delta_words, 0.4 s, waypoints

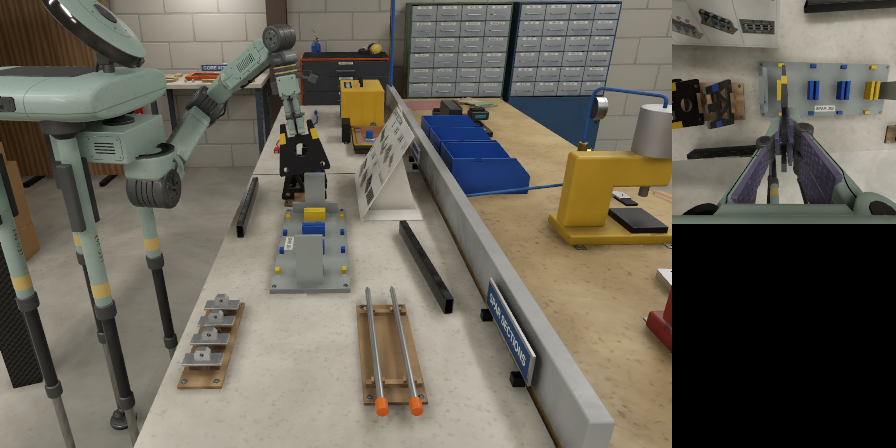R -115 353 1450, 16 98 -9, 1 -10 -100, 5. Base. Camera 643, 0 41 91, 100 1 0

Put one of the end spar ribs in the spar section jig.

R right 27 down 36 near 139 tipaway 3 tipleft 7 close 5
